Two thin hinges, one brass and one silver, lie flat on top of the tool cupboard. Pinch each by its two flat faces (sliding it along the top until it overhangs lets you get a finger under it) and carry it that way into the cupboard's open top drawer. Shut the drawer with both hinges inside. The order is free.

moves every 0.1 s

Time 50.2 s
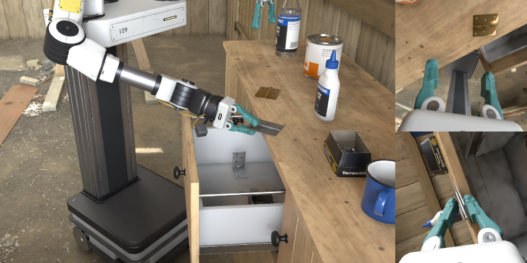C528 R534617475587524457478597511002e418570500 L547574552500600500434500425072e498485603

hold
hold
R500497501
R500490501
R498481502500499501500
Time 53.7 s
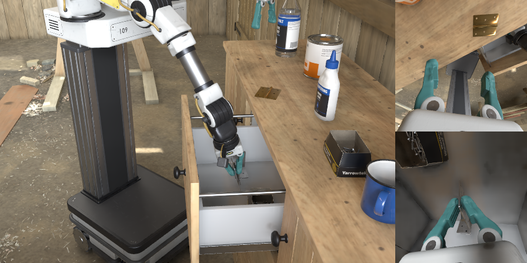C528 R525663495527596508404528494002e469555522 L547574552500600500434500425072e498485603

hold
hold
R499501501
R499503501
R499504501
R500504500
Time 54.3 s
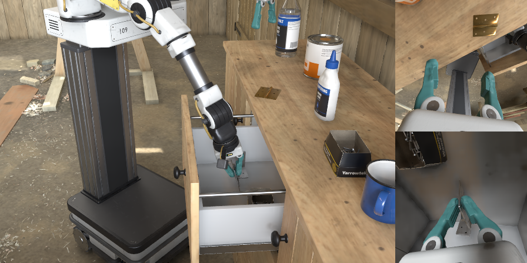C528 R525665495527596508404528494002e468556522 L547574552500600500434500425072e498485603

R499505500
R499498501
R499497501
hold
hold
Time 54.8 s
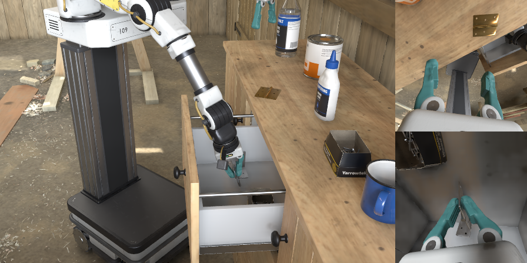C528 R525665495527596508404528494002e468557522 L547575552500600500434500425072e498485603

hold
hold
R499499500500500500514
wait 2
R499498501
hold
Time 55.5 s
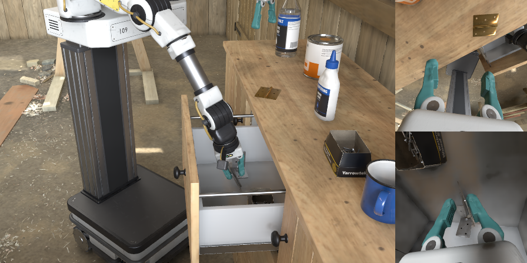C528 R525665495527596508404528494020e468557522 L547574552500600500434500425072e498485603

hold
R499499501500500500514
R496500500500499502500
R490502500500499505512
R487503499499500507500
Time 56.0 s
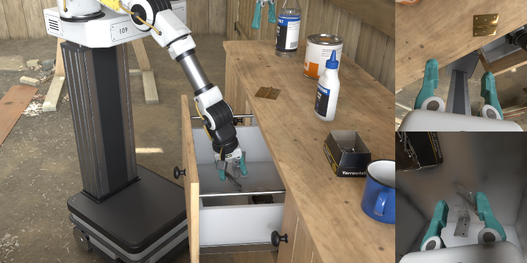C528 R524665495525597508403525493046e468557522 L547574552500600500434500425072e498485603

R486504499499500508500
R488506500499500507500
R489508500499500507500
R490504499499500505500
R491495499
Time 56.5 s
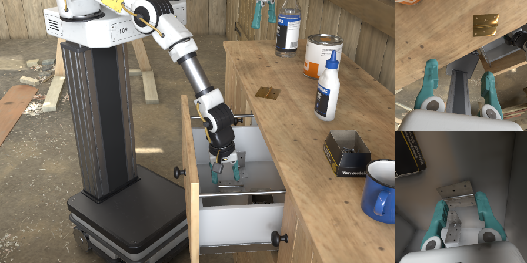C528 R518668495513599507401514493046e469560525 L547574552500600500434500425072e498485603

R492481498
R494471499
R497474499
R499485500
R499495501
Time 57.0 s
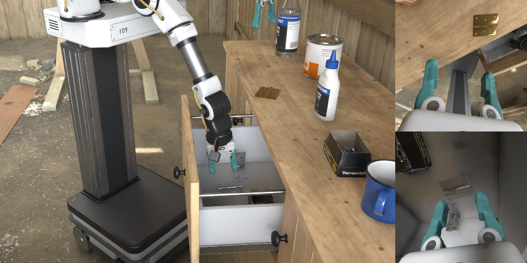C528 R517660494513599507401514493046e471548523 L547574552500600500434500425072e498485603

hold
hold
R499481501 L496483511497499496500
R499463500 L493466521493497492500
R500444500 L490450531490496488500
R499438501 L489445535489496487500
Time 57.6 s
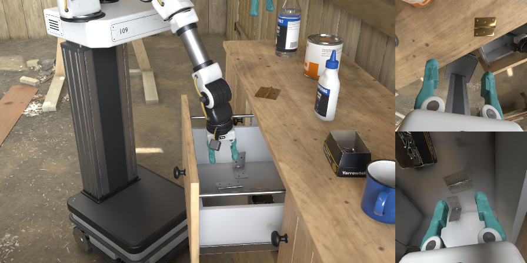C528 R517649494513599507401514493046e471537523 L545564558509599492437500423072e489479613

R500435501 L490447534489496488500
R501436502501499500494 L491454529491496490500
R507438506500495498500 L495471518495497494500
R514443512499490495485 L497487508
R522456520498484491500 L500498502500500500500
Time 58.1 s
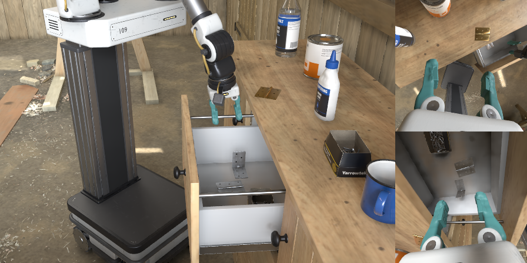C528 R519619496516598507402517487046e467514528 L542547570523595481440498420072e473475629

R528468526498480488476
R530477529498478487500 L499499501
R531479529498478486491
R530480528498478486500
R530481529498477486495 L499499500
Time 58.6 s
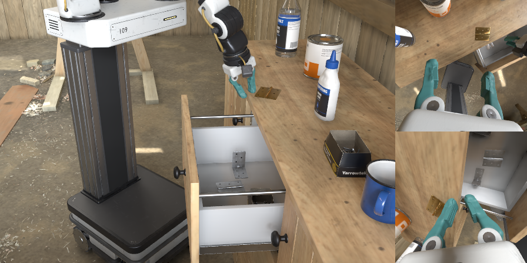C528 R534607508533594511418534455013e463507530 L542547570523595480440498420072e473475630

R531485530498477486500
R532491532498478486495
R534500534498479486500
R534509534498481488500
R529516529499485490500
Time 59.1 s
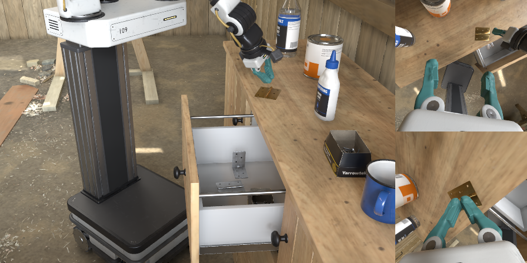C528 R550605523546586522448546428000e465513527 L542547570523595481440498420072e473475629

R523518523499489493500
R512513513
R504506506500498498500
hold
hold
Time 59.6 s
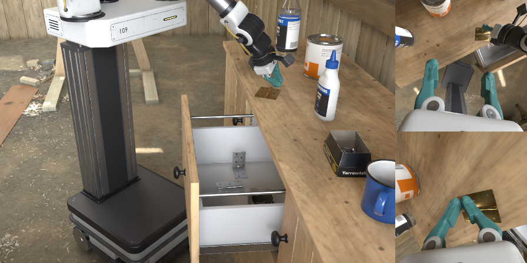C528 R557610529549583526458548423000e469520527 L542547570523595480440498420072e473475629

hold
hold
hold
L498498500
hold
hold
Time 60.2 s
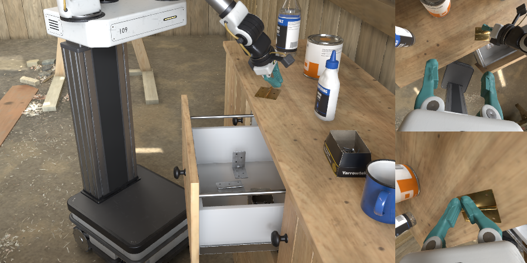C528 R556610529550583526458549423000e469520527 L542546570523595480440498420072e473475630

hold
R499501501
R499507500
R499514500499500499500
R499514500
R499510500
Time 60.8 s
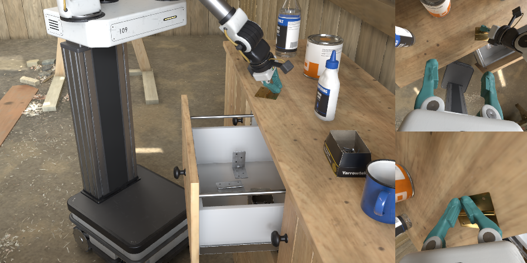C528 R557615529550583525459548423000e469523526 L542546570523595481440498420072e473475630

R499506500
R498505500
R498506500
R498505501
R494505508 L500500500
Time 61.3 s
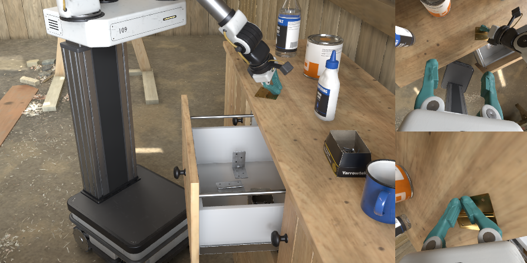C528 R557616529551582525459549423000e469524526 L542546570523595480440498420072e473475629

R489505518
R484505529
R481505535
R480505538
R480505539
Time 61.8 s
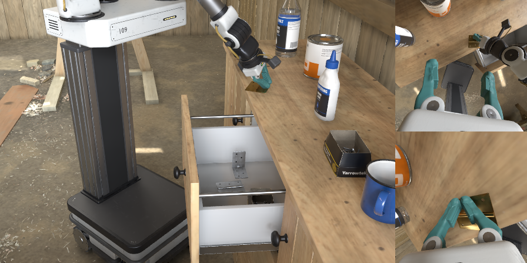C528 R550616542551582524459548423000e468518527 L542547570523595481440498420072e473475629

R480504539
R480504538
R482504534
R485505528
R490505518
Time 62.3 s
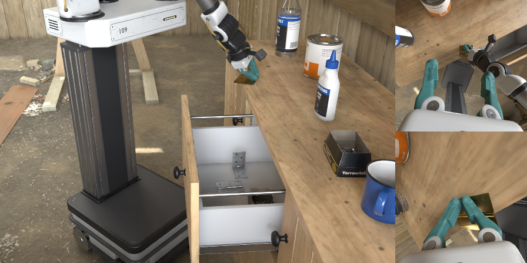C528 R543616556551582524459548423000e468513531 L542547570523595481440498420072e473475629

R494505510
hold
hold
hold
R495504503
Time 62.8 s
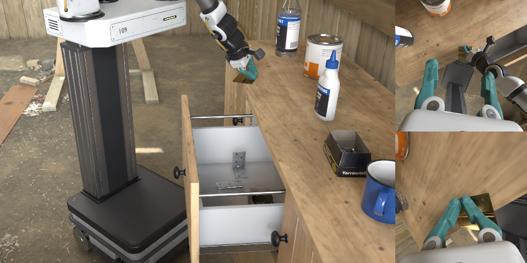C528 R543616557551583524459548423000e468513532 L542547570523595481440498420072e473475629

R493503503
R493495501501500501500
R493485500503501500512
R485476495510504498500
R474473490517507495523
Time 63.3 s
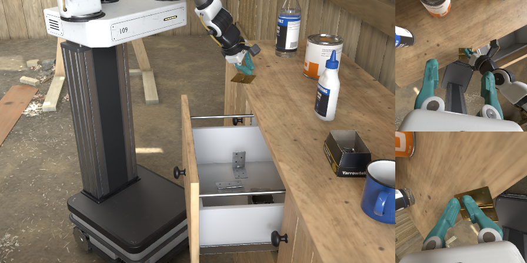C528 R539610557553580529457554428014e464510528 L542547570523595480440498420072e473475629

R467478486522508494500
R467485485524509492510
R469495486525509492500
R471503488525509492507
R474508490522508492500
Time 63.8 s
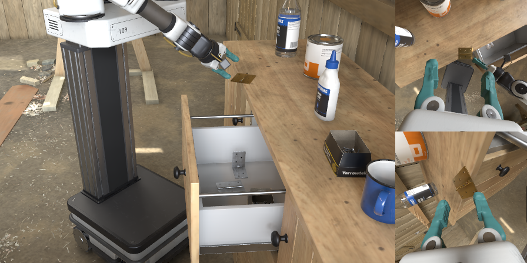C528 R525606551565561545457579457041e436528499 L542547569523595480440498420072e473475629

R478508492519507493500
R486505495512505496500
R494502499506502498500
hold
hold
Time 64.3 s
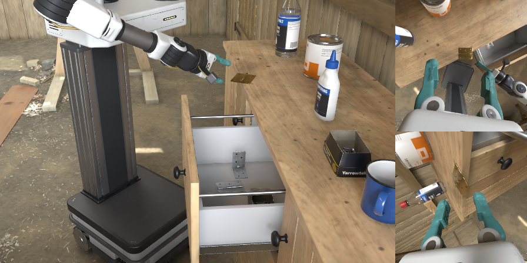C528 R519609549573547550460588475041e421545494 L542547570523595481440498420072e473475629

hold
hold
R501504501503500495500
R503509503506500491500 L499499501
R505515504508500486500
R507516506509500486494
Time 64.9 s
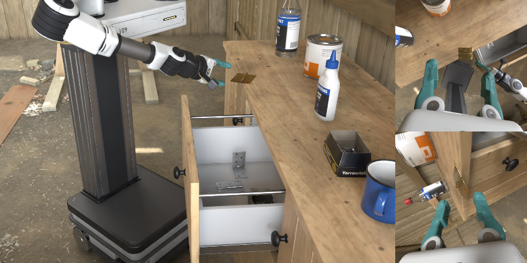C528 R520612550577537553469593480041e416558495 L542546570523595481440498420072e473475629

R512514510507501489500
R517509514504501494490
R518505515
R516503513500500499500
R510501507
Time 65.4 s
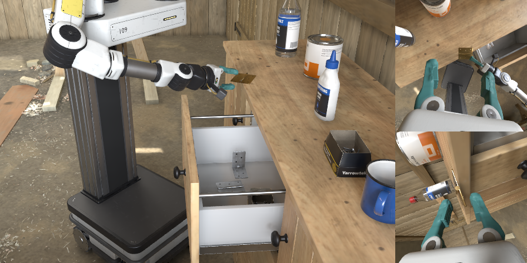C528 R528616555580525554479597486031e419573501 L542546570523595481440498420072e473475629

hold
R500499500
R499499501500500500470
hold
hold
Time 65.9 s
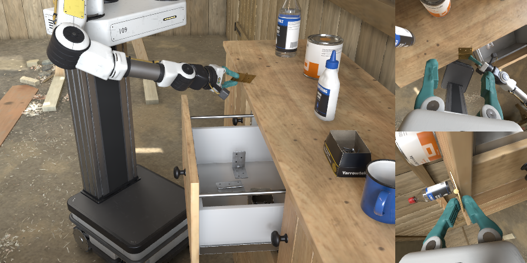C528 R529617556580525554480597486002e420574501 L542546570523595481440498420072e473475629

hold
R499498500
R499489500
R497479499
R489472492497500505500
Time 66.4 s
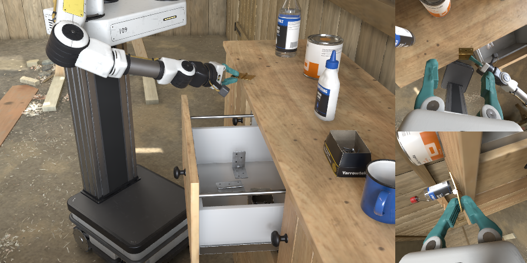C528 R529613555580525554480597486002e419571500 L542547570523595481440498420072e473475629

R480473486494500508500
R482482488494500507500
R490491495
R497497500500500501500
R500499501
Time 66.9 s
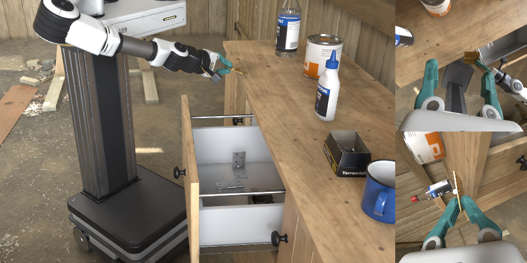C528 R523606551578534552472594481002e417556495 L542546570523595481440498420072e473475629

hold
R499498492498502502500
R496495475495506506500
R495492457491510510500
R494491445489513513500
